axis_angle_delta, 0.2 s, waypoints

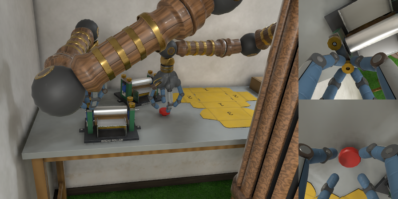R 520 136 59, 7 -10 -99, 98 -17 8, 68, tips 0 -43 179, 44 0 179, 0 44 179, -44 0 179. L 444 511 142, 0 0 -100, 17 -99 0, 21, tips 0 20 179, 21 0 178, -1 -20 179, -20 0 179. Base. Camera -489 649 594, 84 -35 -41, -36 -93 6

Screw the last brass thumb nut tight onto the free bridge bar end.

right position: 0.0 0.0 0.0; gripper: 6.8; thumb: 0.0 0.0 0.0; index: 0.0 0.0 0.0; middle: 0.0 0.0 0.0; ring: 0.0 0.0 0.0
left position: 0.0 0.0 0.0; rotation: 0.00 0.00 -1.00 25.5; gripper: 0.4; thumb: 0.0 -1.6 -1.0; index: -2.4 0.0 -1.4; middle: 0.1 2.4 -1.5; ring: 2.3 -0.1 -1.4
base: 0.0 0.0 0.0
